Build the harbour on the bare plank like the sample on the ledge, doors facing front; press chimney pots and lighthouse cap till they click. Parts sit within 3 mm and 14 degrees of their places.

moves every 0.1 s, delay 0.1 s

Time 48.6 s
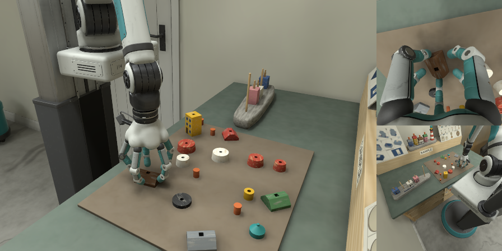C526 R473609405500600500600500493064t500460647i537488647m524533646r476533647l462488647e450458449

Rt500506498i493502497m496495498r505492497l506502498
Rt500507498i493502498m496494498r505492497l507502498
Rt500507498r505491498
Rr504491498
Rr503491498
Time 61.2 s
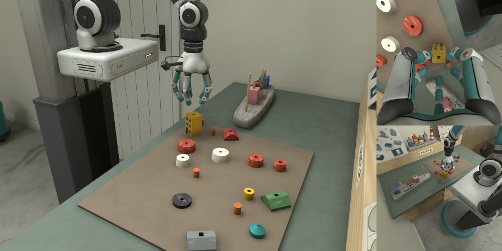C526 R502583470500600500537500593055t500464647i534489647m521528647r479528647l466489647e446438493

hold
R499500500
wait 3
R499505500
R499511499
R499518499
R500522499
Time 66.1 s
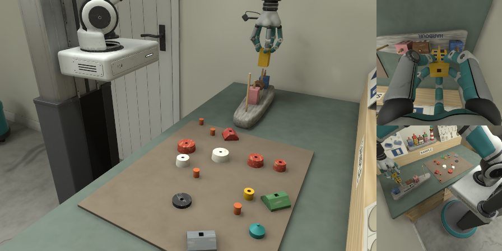C526 R579560556499600499598501518041t500473646i526492646m516523646r483524647l473491646e488467524

hold
hold
hold
R498498499t500504499m495493497r506492496l507504497
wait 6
R498501499
R497505498499499499500
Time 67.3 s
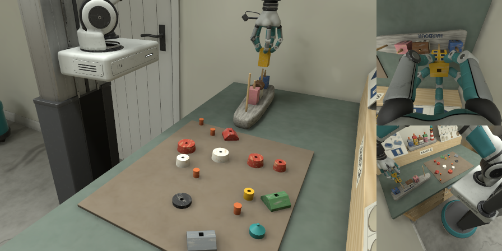C526 R579560556499600500598501517041t500473647i527492646m516523646r483524647l473492646e487466524

R497508498
R498509500
R499513500
R498517499i496504499
R498521499
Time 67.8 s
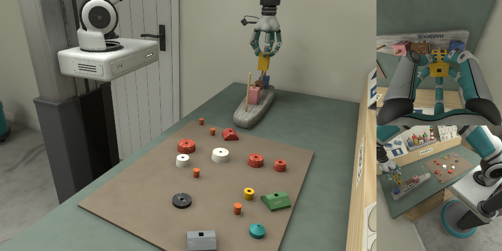C526 R579565555500600499598500518041t500473647i527492646m516523646r483524647l473492646e488467524

R499524499
R498528499
R498530499
R499527500
R499523499
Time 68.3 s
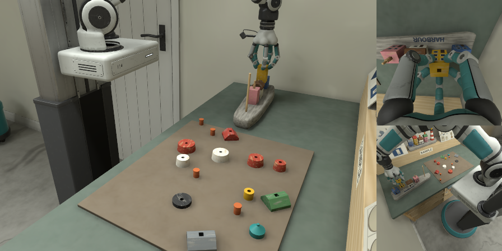C526 R579580555500600499598500518041t500472647i527492647m517523646r483524646l473492646e492472525

R498517499
R498512499
R499507500
R499504500
hold
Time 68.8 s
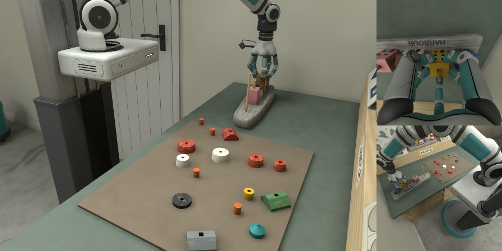C526 R579589555500600499598500518041t500472647i527492647m517523646r483524646l473492646e494476526

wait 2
R498499499t500502499i498502499m497497498r503496498l504502498
Rt500501500i499500500m500499500r500499500l501500500
R499499499t500499500i501500500m500501500r500501500l499500500
Rt500499500m500501500l499500500
Rt500499500i502500500m501501500r500500499
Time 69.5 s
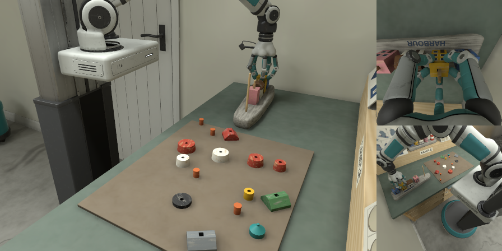C526 R579590555500600499598500518044t500471647i527491647m517524647r482525647l471491647e495476526

Rt500498500i502500500r499501500l499500500
Rt500497500i504499500m502502500r498503500l497499500
Ri503499500r498502500
Rt500498500r499501500
Rr500499500
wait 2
R498489500
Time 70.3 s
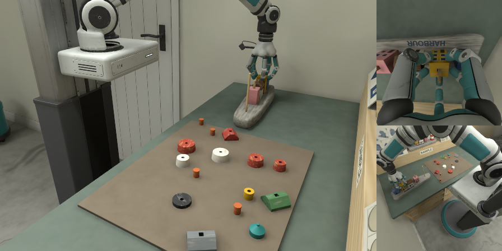C526 R579590555500600499598500518050t500467647i531490647m519527647r480527647l469490647e495477526

R498477499
R498465497
R496459493t500499500i501500500m500501500r499501500l499499500
R492459481t500495500i504498500m503504500r497504500l496498500
R487464468t500492500i507497500m505506500r495506500l493497500
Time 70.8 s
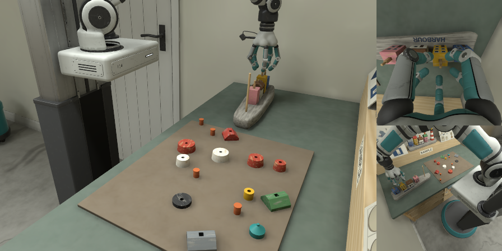C526 R579579555500600499598500518050t500467647i531490647m519527647r481527647l468490647e491470524

R483471457500501500500t500492500i507497500m505506500r496506500l493498500
R481478451m503504500r497504500
R480485447500502500500
R480490446500503501500
R479493446500503501500
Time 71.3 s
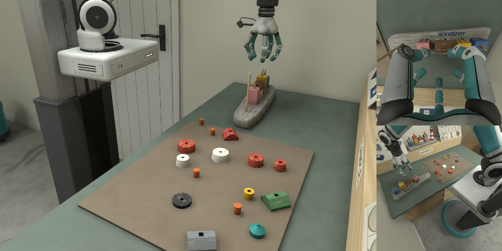C526 R571564535501600500598499517067t500458647i539487647m525533647r476533647l461487647e480456513

R479495446500503500500
R479497445499504500500
R479498445499504500500
R479500445500504500500
R479501445500504500500
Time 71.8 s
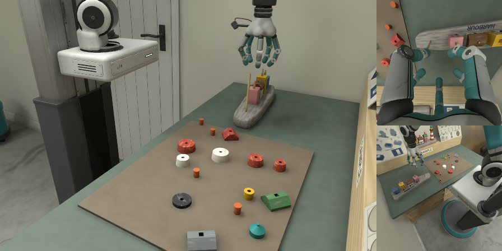C526 R560562503500600500599500510068t500458647i540487647m525534647r475534647l460487647e471448502

R479502445499503500500
R479503446499503500500
R479504446500504500500
R479505445500504501500
R479505445499504501500
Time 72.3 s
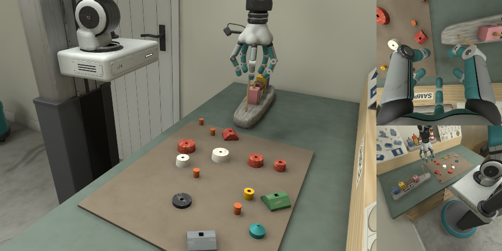C526 R549563474501600500600499504068t500458647i540487647m525534647r475534647l460487647e465446492

R479506446499504500500
R479507446499503500500
R479507446500503500500
R479508446500504500500
R479508446499504500500
